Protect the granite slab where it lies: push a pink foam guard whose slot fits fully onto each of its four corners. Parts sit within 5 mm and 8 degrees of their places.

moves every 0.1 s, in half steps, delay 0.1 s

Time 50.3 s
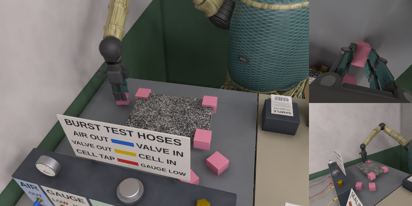C542 R444683469501600501512499599034e477564567

R476478393498510502500e503518410
R486480392498510502500e507518408
R496482391500510502500e511522407
R505486388498510502500
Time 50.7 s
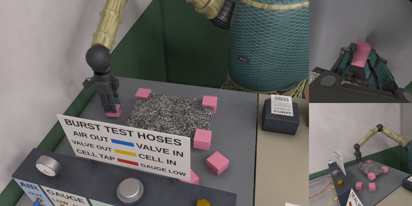C542 R438678446500600501519499598034e477569546

R510492390498508500500
R515494405500506500500
R517498423500506502500
R515500447498506502500e510514459
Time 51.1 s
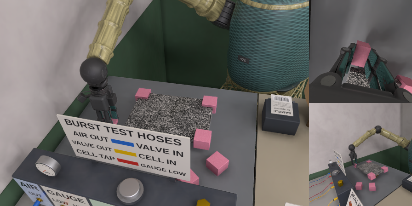C542 R440675422501600501525499597034e481575526

R509498471
R503500488
hold
hold
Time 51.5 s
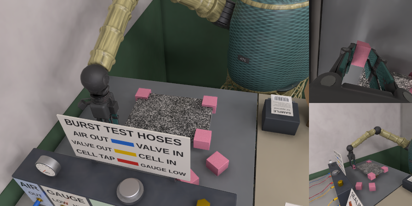C542 R442675414500600501528499596034e483577519

hold
R504498502
R508498503
R514498505
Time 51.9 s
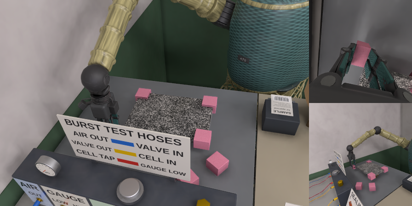C542 R442675414500600500528500596034e483577519

R519500508
R525500508
R531500509
R535498509
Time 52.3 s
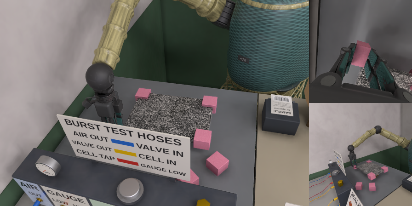C542 R446675416500600500528500596034e484574521

R537498512e507484511
R533498511e505488511
R529498509e505488509
R522500506
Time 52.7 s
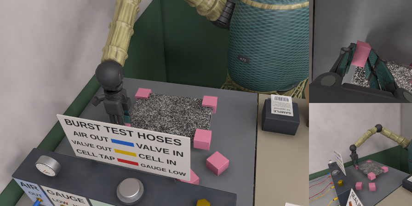C542 R453675418499600500528500596034e486570523

R514500503500500498525
R508500503
R506500505
R507500507
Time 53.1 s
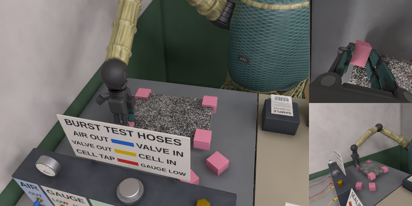C542 R456676419500600500528500596050e487569524

R511500509
R513500509
R513500509
hold
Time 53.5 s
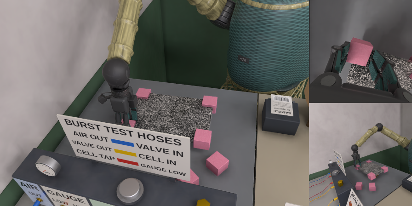C542 R458676421500600500528500596059e487567525

R504500500
R502500498
hold
hold
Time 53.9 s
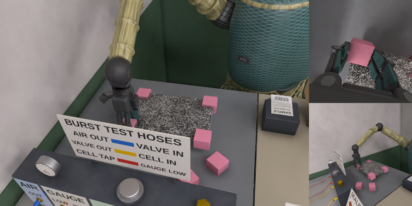C542 R459676421500600500528500596059e488566526

R504486504502500500506
R509466509502500500512
R516438520e511470533
R521418528500500500505e516460548
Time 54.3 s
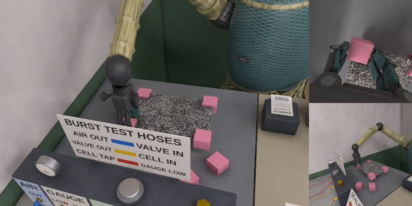C542 R460672422500600501528499596071e489565527

R521410532e521456550
R521414528500500500500e524460544
R516434520e519470534
R511460513e510484519
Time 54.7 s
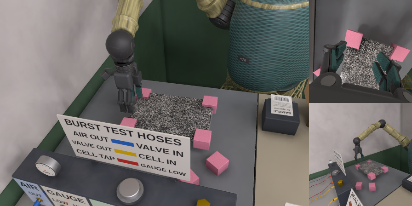C542 R465654428499600500528500596077e494555537

R504480504
R502494500
hold
hold
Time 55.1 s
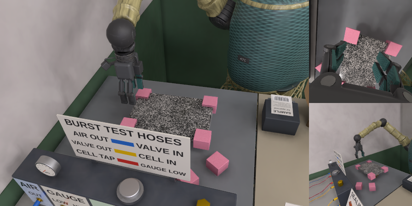C542 R466648430500600500528500596077e495553540

hold
hold
hold
hold
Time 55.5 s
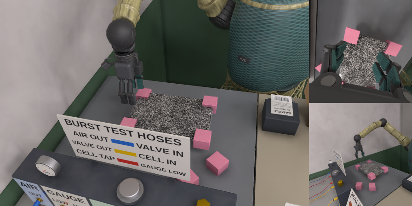C542 R466648430500600500528500596077e495553540

hold
hold
hold
hold
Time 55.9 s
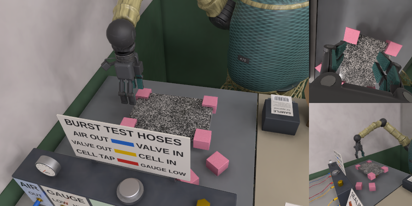C542 R466648430500600500528500596077e495553540

done
